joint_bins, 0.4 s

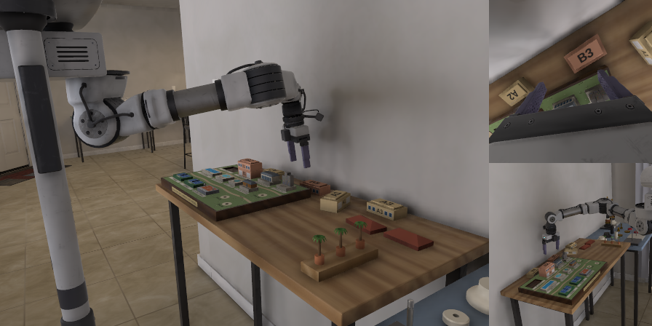R joints 35 100 -97 85 94 -81 65, 844 61 920, 13 -3 -99, -27 -96 0, 99. Torso joints 632. Base. Camera 97 -851 1178, 49 84 -21, 86 -51 -5

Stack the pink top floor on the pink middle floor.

142 113 125 121 116 145 49 229 128 128 128 128
